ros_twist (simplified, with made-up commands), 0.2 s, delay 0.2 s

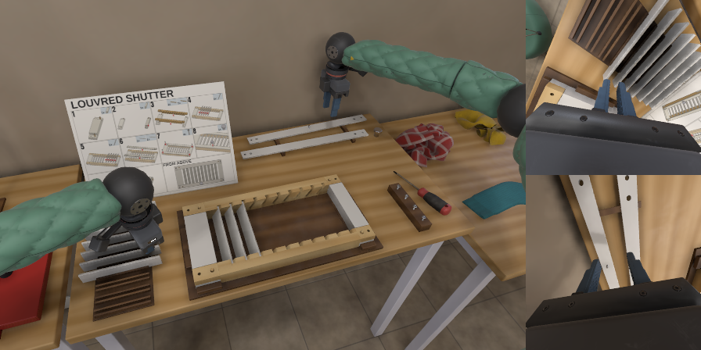R 996 -307 108, 0 0 -100, -100 -3 0, 47. L 626 318 93, 15 7 -99, 90 40 17, 14. Base. Camera 139 194 736, 68 -21 -70, -29 -96 1

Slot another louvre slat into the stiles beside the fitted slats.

right_twist: {linear: {x: 0.000, y: 0.000, z: 0.000}, angular: {x: 0.00, y: 0.00, z: 0.00}}
right_gripper: {position: 0.047}
left_twist: {linear: {x: 0.002, y: 0.168, z: 0.007}, angular: {x: -0.06, y: 0.23, z: -0.67}}
left_gripper: {position: 0.014}
cmd_vel: {linear: {x: 0.000, y: 0.000}, angular: {z: 0.00}}
